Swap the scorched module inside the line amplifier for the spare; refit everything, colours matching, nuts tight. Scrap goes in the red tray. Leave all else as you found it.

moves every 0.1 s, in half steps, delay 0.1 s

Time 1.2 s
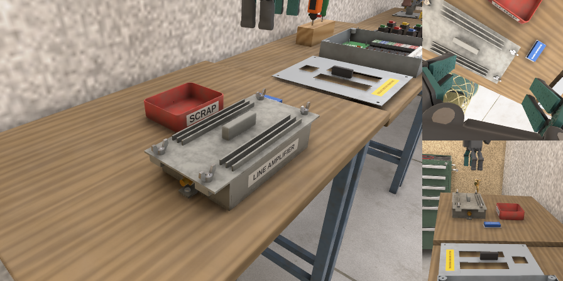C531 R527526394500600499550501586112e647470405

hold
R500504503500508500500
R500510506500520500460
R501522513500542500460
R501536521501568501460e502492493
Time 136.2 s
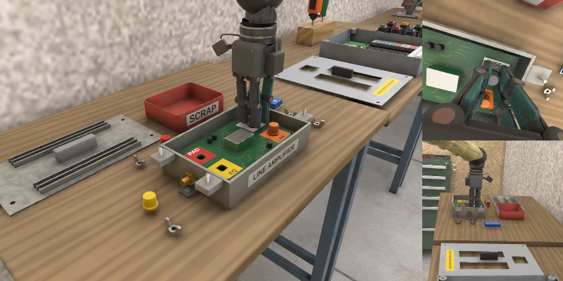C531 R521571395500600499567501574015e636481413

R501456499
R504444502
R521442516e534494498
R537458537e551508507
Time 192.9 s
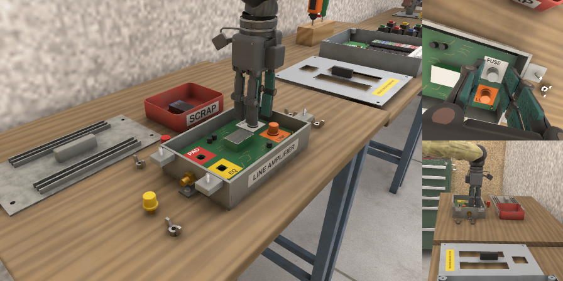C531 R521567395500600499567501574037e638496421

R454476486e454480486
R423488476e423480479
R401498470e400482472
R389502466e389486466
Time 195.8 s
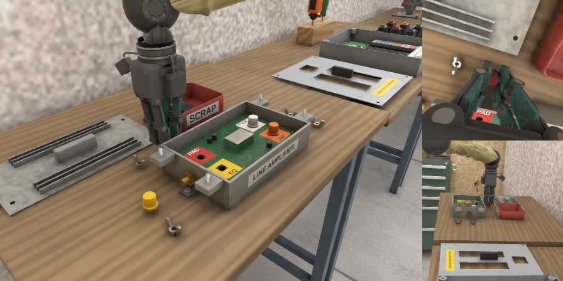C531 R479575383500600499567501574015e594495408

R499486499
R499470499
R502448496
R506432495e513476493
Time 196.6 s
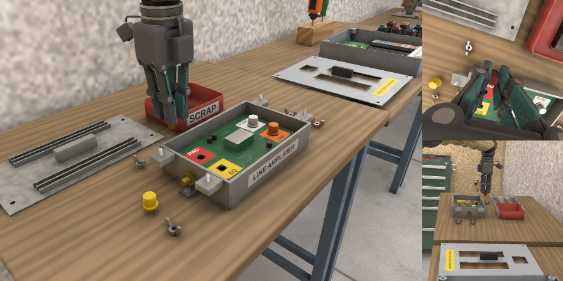C531 R485559377499600499567501574014e599488407

R557522450e532496511
R542532460e521502511
R524528475
R509514489
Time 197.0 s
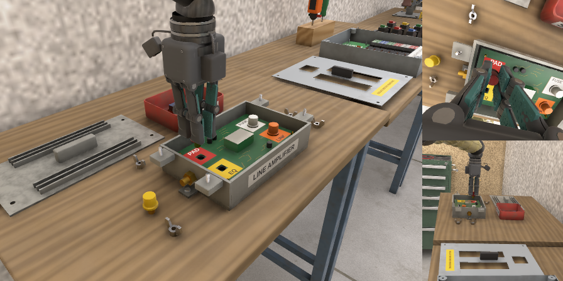C531 R496564367500600500567501574014e607486409

R503504497
hold
hold
hold
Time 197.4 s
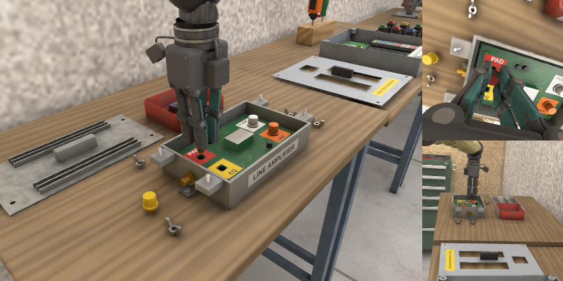C531 R496564367500600499567501574014e607486409

R499504499
R499510499
R500514500
R500516500
R500522500
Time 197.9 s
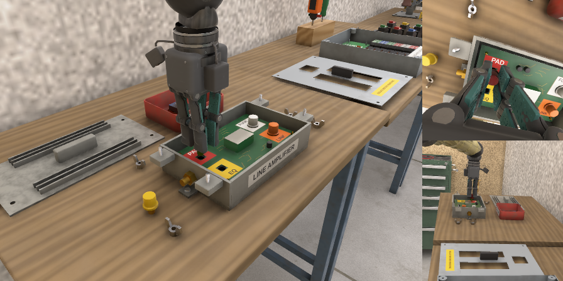C531 R496567367500600499567501574014e607487409

R500526500
R500526500e497514506
R500530500e496516507
R500532500e494514505
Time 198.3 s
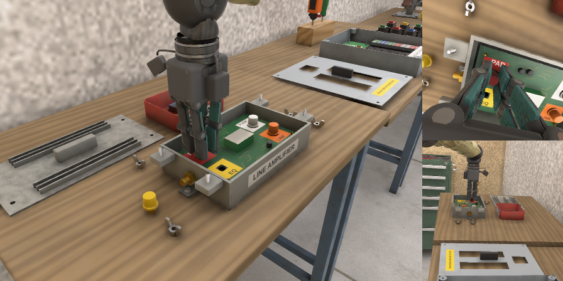C531 R496570367499600500567501574014e606488410

R500536500
R500538500
R500530500
R500520500
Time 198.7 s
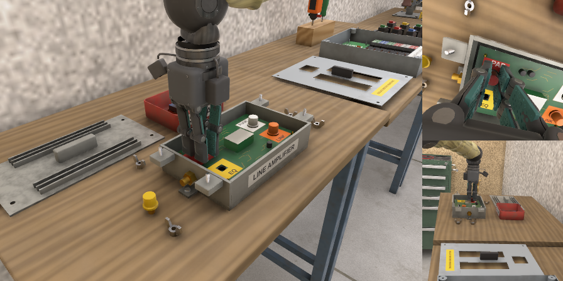C531 R496571367499600500567501574015e606488410

R500508500
R500500500
R500494500
R499492499
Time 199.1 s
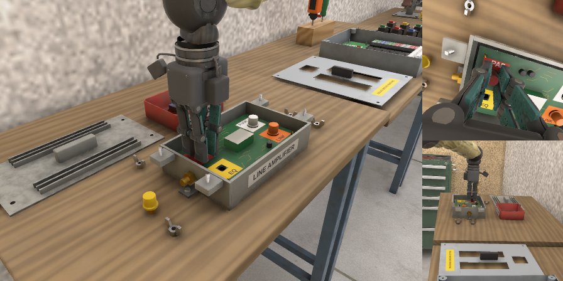C531 R496571367500600499567501574014e606488410

hold
hold
R499492499500500500522
hold
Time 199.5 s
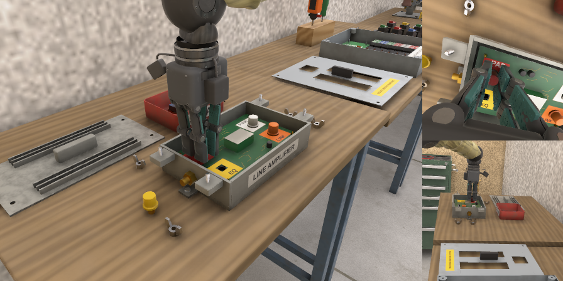C531 R496571367500600499567501574018e606488409

hold
hold
R500496500
R501484499e504500502
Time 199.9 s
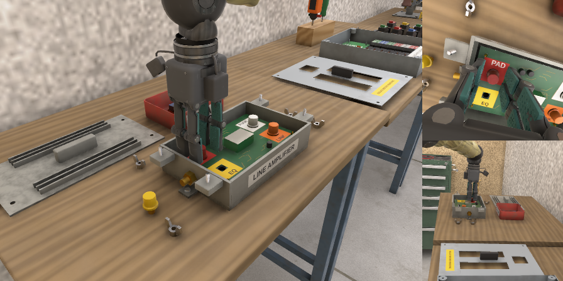C531 R496570367500600499567501574037e606487409

R499468496e504494499
R495454491e502484490
R482454475e488478481
R470470454e464480473
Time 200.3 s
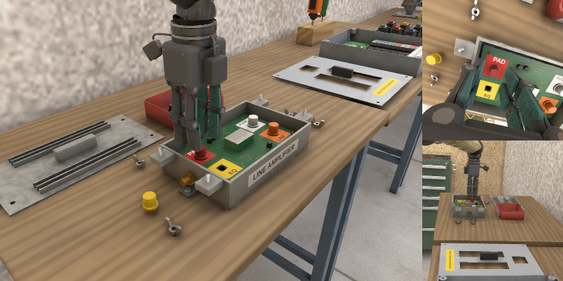C531 R495562366500600499567501574037e606486408

R454486436e446484466
R445496423e431488458
R446504422e431490455
R453514429e438496460
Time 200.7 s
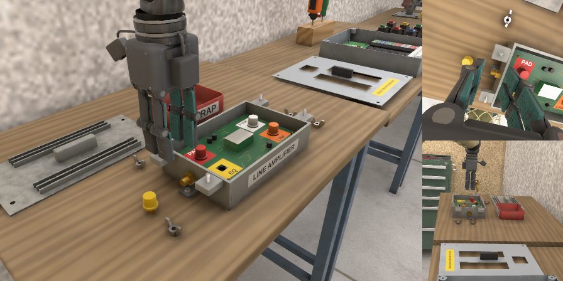C531 R484559349500600499567500574037e591481398

R464524446e450506473
R477534469
R492530488
R499520496
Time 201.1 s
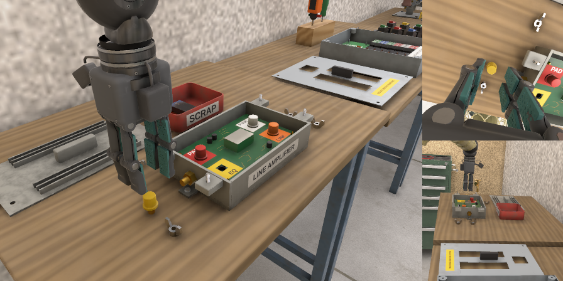C531 R478566341501600499567500574037e583483394

hold
R500502500
hold
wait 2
R501512499
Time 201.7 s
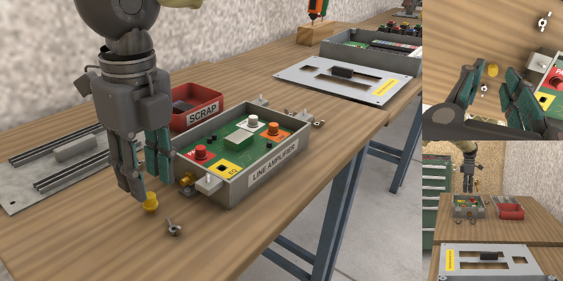C531 R478567341500600499567501574037e583483394

R501524499
R500530500e494514505
R500528500e494514505
R500522500e496510504
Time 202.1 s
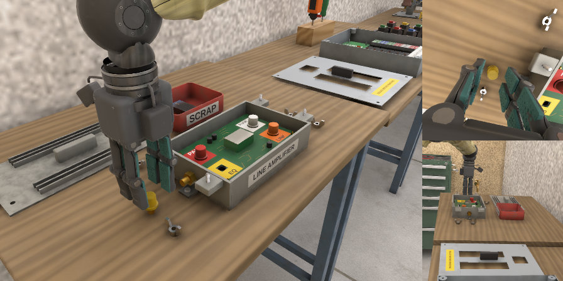C531 R478572341500600499567501574037e582485395

R499514499e497506503
hold
R500504500
R501502499500500500464
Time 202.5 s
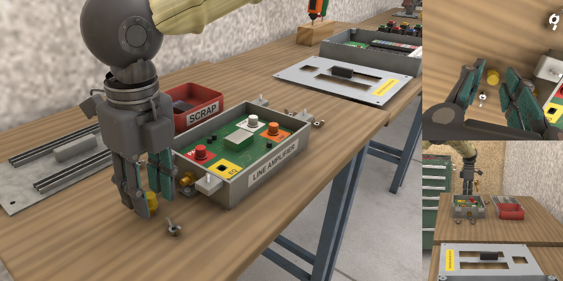C531 R478574341500600499567501574037e581486395

R501500499
hold
hold
hold
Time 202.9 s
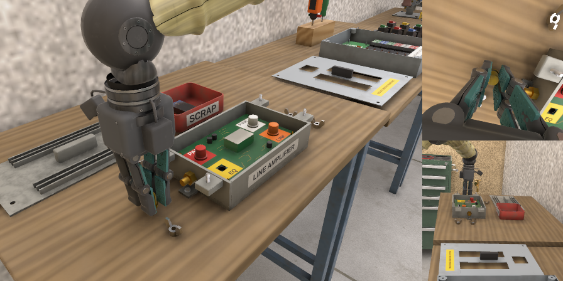C531 R478575341500600499567501574015e581486395

hold
R500484500
R501468501
R511444506e524480502
